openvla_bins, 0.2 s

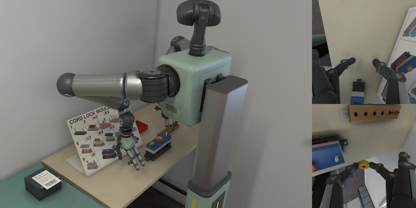R 108 124 1779, 37 76 53, 54 -64 55, 22, tips 0 -21 145, 23 87 141, 0 19 146, -23 84 143. L -157 281 1508, -8 90 43, -80 -32 51, 42, tips 0 30 145, 23 -102 129, 0 -29 147, -23 -100 131. Base. Camera 1018, 8 -90 -44

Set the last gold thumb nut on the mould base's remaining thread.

113 129 116 100 75 90 15 128 128 128 128 128 128 128 128 128 128 128 128 128 128 128 128 128 128 84 128 128 128 128 128 128 128 128 128 128 128 128 128 128 128
